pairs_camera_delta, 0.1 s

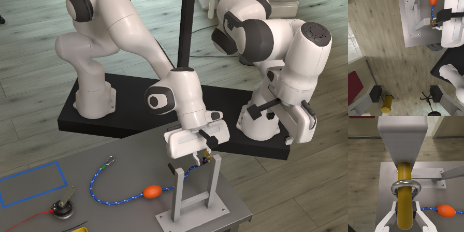R 86 133 1364, 23 96 15, -89 26 -37, 11. L 271 27 1158, -13 74 66, -33 -66 67, 80. Camera 1170, 6 -74 -67

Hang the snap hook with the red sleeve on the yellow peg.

R: position x=+0 y=+1 z=+1 rotation rx=+0.1 ry=+0.0 rz=+0.0 grip=+25 | L: position x=+0 y=+0 z=+0
